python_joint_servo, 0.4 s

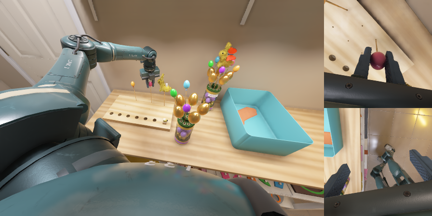R joints 154 57 -133 90 -59 106 -111, 409 -377 484, -1 0 -100, -70 -72 1, 110. L joints 101 57 -119 70 -86 71 -109, 534 479 187, 7 13 -99, 86 -51 0, 25. Torso joints 430. Base. Head 37 46. Camera 94 49 599, 56 42 -72, 60 -80 0
right.servo_j([2.690, 0.988, -2.314, 1.562, -1.034, 1.842, -1.944])
right.gripper.move(0.110)
left.servo_j([1.767, 1.001, -2.076, 1.225, -1.501, 1.244, -1.894])
left.gripper.move(0.025)
torso.move(0.430)
base.move(0.000, 0.000, 0.000)
head.move(0.647, 0.801)

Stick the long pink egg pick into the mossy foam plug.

right.servo_j([2.690, 0.989, -2.315, 1.564, -1.035, 1.842, -1.944])
left.servo_j([1.909, 1.037, -2.065, 1.358, -1.513, 1.403, -1.775])
left.gripper.move(0.022)
